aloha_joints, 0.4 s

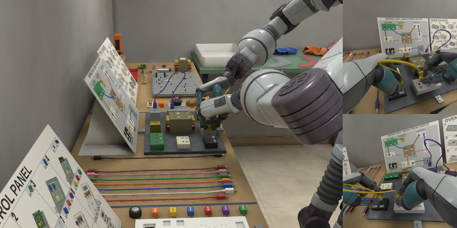R joints 11 72 -43 129 12 -26 105, 456 -197 84, 10 69 -72, 98 -18 -3, 0, tips 22 45 153, 24 73 156, 9 55 82. L joints 68 37 -103 126 3 -63 122, 463 -100 78, 3 -53 -85, -100 0 -4, 0, tips 21 -45 153, 24 -71 155, 9 -55 79. Torso joints 561. Base. Camera 654 1178 582, -4 -94 -34, -100 5 0
[1.186, 0.639, -1.793, 2.204, 0.054, -1.099, 2.126, 0.00, 0.021, -0.045, 0.153, 0.024, -0.071, 0.155, 0.009, -0.055, 0.079, 0.189, 1.253, -0.748, 2.251, 0.211, -0.460, 1.836, 0.00, 0.022, 0.045, 0.153, 0.024, 0.073, 0.156, 0.009, 0.055, 0.082, 0.561, 0.000, 0.000, 0.000]

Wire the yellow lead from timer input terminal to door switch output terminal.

[1.190, 0.641, -1.786, 2.188, 0.125, -1.069, 2.117, 0.00, 0.023, -0.060, 0.148, 0.027, -0.057, 0.149, 0.009, -0.055, 0.079, 0.148, 1.237, -0.724, 2.250, 0.150, -0.457, 1.856, 0.00, 0.023, 0.054, 0.151, 0.025, 0.064, 0.154, 0.009, 0.056, 0.079, 0.561, 0.000, 0.000, 0.000]
